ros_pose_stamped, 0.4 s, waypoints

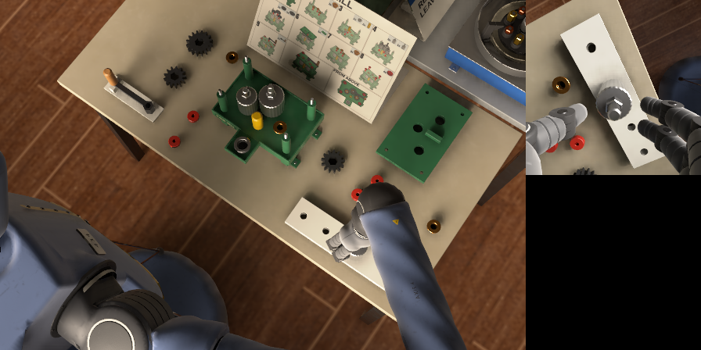R 522 -452 890, -1 0 -100, -88 48 1, 62, tips 0 -43 176, 15 42 178, -15 42 178. Base. Camera 196 -504 2509, 19 20 -96, 59 -81 -5
pose: {position: {x: 0.5221, y: -0.4521, z: 0.8905}, orientation: {x: 0.508, y: -0.861, z: -0.003, w: 0.003}}
gripper: {position: 0.0624}
thumb: {thumb_x: 0.0000, thumb_y: -0.0433, thumb_z: 0.1762}
index: {index_x: 0.0152, index_y: 0.0417, index_z: 0.1780}
middle: {middle_x: -0.0152, middle_y: 0.0416, middle_z: 0.1780}
base: {forward: 0.0000, left: 0.0000, turn_left: 0.000}

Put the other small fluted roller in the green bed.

pose: {position: {x: 0.5216, y: -0.4524, z: 0.8346}, orientation: {x: 0.509, y: -0.861, z: -0.001, w: 0.000}}
gripper: {position: 0.0627}
thumb: {thumb_x: 0.0000, thumb_y: -0.0436, thumb_z: 0.1762}
index: {index_x: 0.0152, index_y: 0.0420, index_z: 0.1780}
middle: {middle_x: -0.0152, middle_y: 0.0423, middle_z: 0.1780}
